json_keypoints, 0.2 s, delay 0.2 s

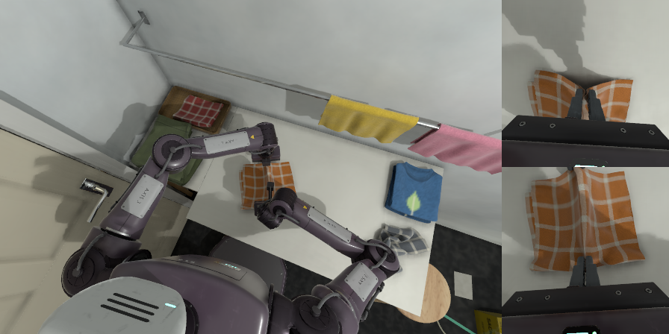R 366 -86 68, 35 9 -93, 26 -97 0, 2. L 536 -38 64, 0 -1 -100, 27 -96 0, 10. Base. Camera 215 -129 988, 29 16 -94, 23 -97 -9
{"right": {"points": [324.6, -97.7, 179.9, 363.4, -75.8, 68.0, 369.2, -97.1, 68.0]}, "left": {"points": [536.2, -37.5, 184.2, 539.7, -52.4, 64.2, 531.8, -24.0, 64.1]}, "base": [0.0, 0.0, 0.000]}

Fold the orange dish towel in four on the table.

{"right": {"points": [331.8, -107.8, 209.7, 369.5, -86.6, 97.3, 375.8, -105.6, 97.6]}, "left": {"points": [539.7, -37.1, 214.0, 542.8, -49.0, 94.2, 536.1, -28.8, 93.9]}, "base": [0.0, 0.2, 0.000]}
